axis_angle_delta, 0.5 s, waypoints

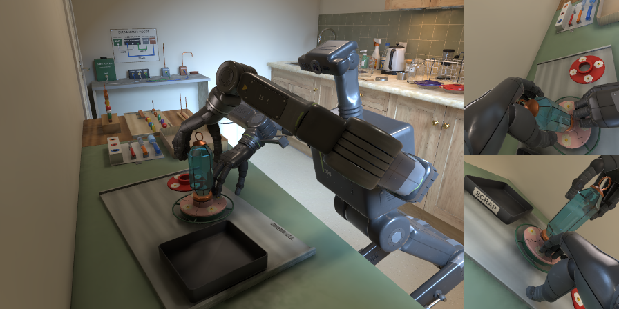R 465 -22 893, 30 15 -94, 86 40 33, 67, tips 15 6 124, 21 88 126, 4 88 125, -12 89 122, -28 91 109. L 542 11 1026, 1 1 -100, -75 66 0, 68, tips 15 -5 124, 22 -88 126, 4 -88 126, -13 -89 122, -27 -87 110. Base. Camera 713 766 1332, -29 -88 -37, -95 32 -2

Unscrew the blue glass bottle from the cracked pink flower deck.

right position: -0.1 0.0 -0.6; rotation: -0.56 0.82 0.11 1.5; gripper: 6.3; thumb: 0.0 0.0 0.0; index: 0.1 -0.8 0.0; middle: 0.0 0.0 0.0; ring: 0.0 -0.1 0.0; little: 0.0 0.0 0.0
left position: 0.1 0.3 -0.1; rotation: 0.01 0.01 -1.00 57.5; gripper: 6.8; thumb: 0.0 0.0 0.0; index: 0.0 0.0 0.0; middle: 0.0 0.0 0.0; ring: 0.0 0.0 0.0; little: 0.0 -0.3 -0.1
base: 0.0 0.0 0.0
